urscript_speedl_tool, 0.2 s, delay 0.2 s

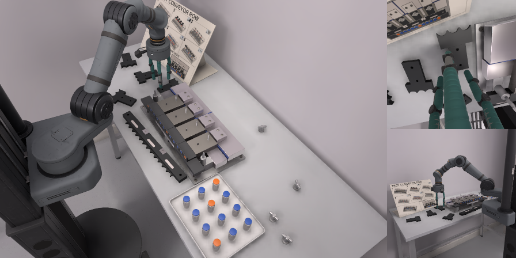R -137 877 1069, 0 100 0, 89 0 -46, 63. Base. Camera 1746, 1 75 66, 100 -1 0

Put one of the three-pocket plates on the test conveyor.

speedl(in_tool([0.051, 0.075, 0.029, 0.00, 0.00, 0.00]), a=5)
rq_move(130)
set_base([0.000, 0.000, 0.00])
